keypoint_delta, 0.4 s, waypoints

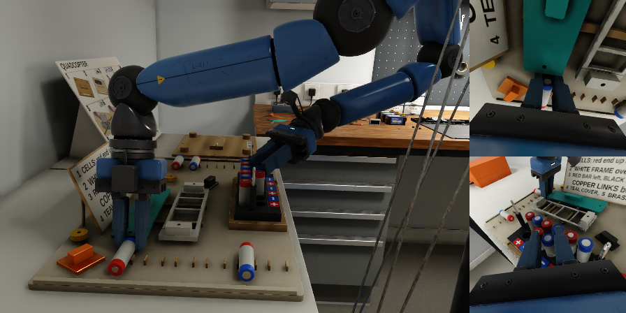R 59 223 701, -68 34 -65, -69 0 72, 25. L -149 285 503, -1 97 -24, 100 0 -3, 20. Base. Camera 312, 1 29 96, 100 -3 0

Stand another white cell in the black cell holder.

R500495499507501493493501507 L503491497479503509519502507 B500500500
